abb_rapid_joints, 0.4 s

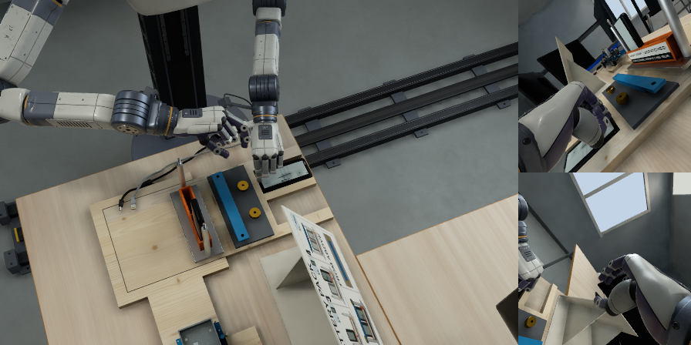R joints 49 49 -58 117 -100 29 139, 521 -31 285, 50 43 -75, 0 87 50, 32, tips 15 24 124, 24 70 125, 6 70 125, -10 41 66, -21 39 59. L joints -11 8 -24 108 -8 -29 11, 485 51 36, 46 -17 -87, -82 29 -49, 0, tips 21 -45 81, 17 -48 125, 6 -43 75, -10 -40 66, -22 -39 60. Torso joints 731. Camera 1143 -249 1340, -45 20 -87, 37 93 2
T_ROB_R: MoveAbsJ [49.3,48.7,-57.8,117.0,-100.0,28.9,139.2], vmax, fine, tool0;
T_ROB_R: g_MoveTo 31.5;
T_ROB_R: Set_thumb [14.8,23.6,124.5];
T_ROB_R: Set_index [23.8,70.0,125.4];
T_ROB_R: Set_middle [6.4,70.2,125.3];
T_ROB_R: Set_ring [-10.1,40.7,65.7];
T_ROB_R: Set_little [-21.4,38.5,59.0];
T_ROB_L: MoveAbsJ [-11.0,7.8,-23.8,108.2,-7.6,-28.9,11.1], vmax, fine, tool0;
T_ROB_L: g_MoveTo 0.0;
T_ROB_L: Set_thumb [21.2,-44.6,80.6];
T_ROB_L: Set_index [17.1,-48.3,124.6];
T_ROB_L: Set_middle [6.0,-43.4,74.6];
T_ROB_L: Set_ring [-10.2,-40.0,66.3];
T_ROB_L: Set_little [-22.4,-38.5,60.2];
Set_torso [730.9];

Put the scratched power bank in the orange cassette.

T_ROB_R: MoveAbsJ [49.4,48.6,-57.9,116.5,-99.4,28.9,138.6], vmax, fine, tool0;
T_ROB_R: g_MoveTo 31.8;
T_ROB_R: Set_thumb [14.6,23.1,124.8];
T_ROB_R: Set_ring [-10.2,40.8,65.2];
T_ROB_R: Set_little [-20.6,38.7,58.2];
T_ROB_L: MoveAbsJ [-11.1,7.4,-23.4,104.7,-8.0,-25.0,11.4], vmax, fine, tool0;
T_ROB_L: Set_thumb [21.2,-44.5,80.6];
T_ROB_L: Set_index [17.0,-47.2,124.6];
T_ROB_L: Set_middle [5.8,-43.3,74.8];
T_ROB_L: Set_ring [-10.2,-40.0,66.2];
T_ROB_L: Set_little [-22.4,-38.6,60.1];
